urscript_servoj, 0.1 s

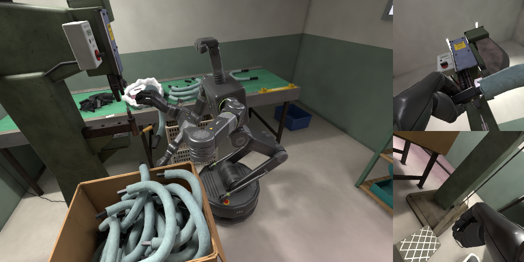R joints 27 17 -46 57 7 -12 23, 509 -127 377, 17 7 -98, 90 39 19, 0, tips 15 42 124, 21 51 126, 4 50 125, -12 51 122, -27 53 110. L joints 112 50 -100 139 -32 -81 115, 507 91 1120, 93 -36 -7, -12 -13 -98, 15, tips 14 -30 124, 19 -59 126, 3 -61 125, -12 -63 121, -28 -56 110. Torso joints 157. Base. Camera 403 977 1494, -15 -81 -57, -97 22 -7
servoj([0.4669, 0.3025, -0.7951, 0.9955, 0.1196, -0.2036, 0.3997]) # right
rq_move(255) # right
set_thumb([0.015, 0.042, 0.124]) # right
set_index([0.021, 0.051, 0.126]) # right
set_middle([0.004, 0.050, 0.125]) # right
set_ring([-0.012, 0.051, 0.122]) # right
set_little([-0.027, 0.053, 0.110]) # right
servoj([1.9559, 0.8654, -1.7483, 2.4339, -0.5539, -1.4155, 2.0092]) # left
rq_move(216) # left
set_thumb([0.014, -0.030, 0.124]) # left
set_index([0.019, -0.059, 0.126]) # left
set_middle([0.003, -0.061, 0.125]) # left
set_ring([-0.012, -0.063, 0.121]) # left
set_little([-0.028, -0.056, 0.110]) # left
set_torso([0.157])
set_base([0.000, 0.000, 0.0000])

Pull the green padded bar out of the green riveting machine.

servoj([0.4805, 0.2711, -0.8282, 0.8846, 0.1409, -0.1484, 0.4003]) # right
set_thumb([0.015, 0.044, 0.122]) # right
set_index([0.021, 0.049, 0.125]) # right
set_little([-0.027, 0.054, 0.110]) # right
servoj([1.8758, 0.8537, -1.8025, 2.3998, -0.6381, -1.4277, 2.0586]) # left
rq_move(255) # left
set_thumb([0.023, -0.075, 0.100]) # left
set_index([0.020, -0.035, 0.115]) # left
set_middle([0.004, -0.046, 0.118]) # left
set_ring([-0.011, -0.057, 0.119]) # left
set_little([-0.027, -0.057, 0.110]) # left
set_torso([0.180])
set_base([0.000, 0.000, 0.0005])
